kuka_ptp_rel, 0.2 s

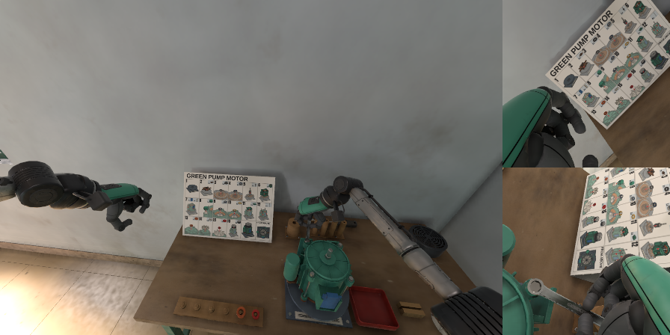R joints 42 23 -36 68 60 -76 -53, 543 -146 213, -1 -15 -99, 31 94 -15, 0, tips 17 36 106, 18 55 109, 6 45 63, -10 43 56, -22 42 51. L joints 33 105 -45 128 78 -38 25, 388 350 371, 0 0 -100, -98 21 0, 15, tips 17 -26 106, 18 -68 108, 6 -44 74, -10 -40 66, -21 -39 59. Torso joints 435. Base. Camera 89 11 755, 83 9 -55, 11 -99 0

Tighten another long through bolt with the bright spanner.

R: PTP_REL {A1 1.75, A2 -1.40, A3 -1.06, A4 -2.66, A5 1.23, A6 -1.47, A7 -5.37}
R: GRIP(0.1)
L: PTP_REL {A1 -0.02, A2 -0.02, A3 -0.04, A4 -0.13, A5 0.13, A6 0.07, A7 -0.18}
L: GRIP(14.8)
